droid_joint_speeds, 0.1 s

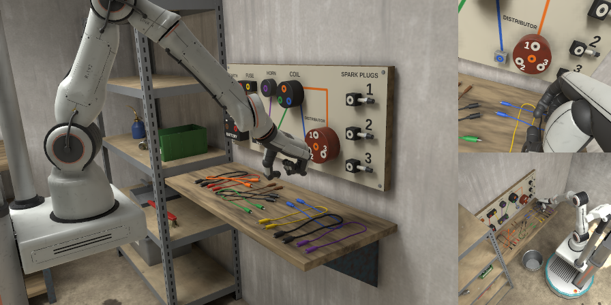R joints 25 17 122 79 27 -91, 626 -109 906, 11 30 -95, 98 -20 5, 8, tips 25 44 154, 25 86 155, 9 61 103, -14 57 92, -30 56 83. Torso joints 512. Base. Camera -118 -1049 1315, 49 83 -26, 85 -52 -7

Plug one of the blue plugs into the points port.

[-0.25, 0.46, -0.21, 0.95, -0.09, -0.61, 0.93, 0.000, 0.000, 0.000, 0.000, 0.000, 0.000, 0.000, 0.000, 0.000, 0.000, 0.000, 0.000, 0.000, 0.000, 0.000, 0.000, 0.000, 0.000, 0.00]
